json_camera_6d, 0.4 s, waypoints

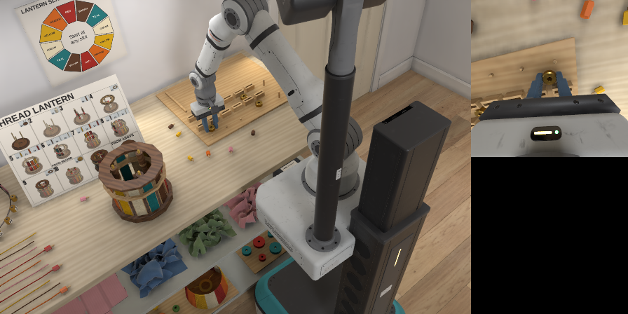R -90 -111 1597, 9 69 72, -87 40 -28, 27. Base. Camera 1092, -9 -69 -72
{"arm": {"position": [-0.090, -0.111, 1.597], "rotation": [0.478, 0.606, -0.635, -0.874, 0.399, -0.278], "gripper": 0.027}, "base": [0.000, 0.000, 0.000]}

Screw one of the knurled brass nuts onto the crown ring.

{"arm": {"position": [-0.094, -0.145, 1.561], "rotation": [0.474, 0.609, -0.636, -0.876, 0.396, -0.273], "gripper": 0.000}, "base": [0.000, 0.000, -0.001]}
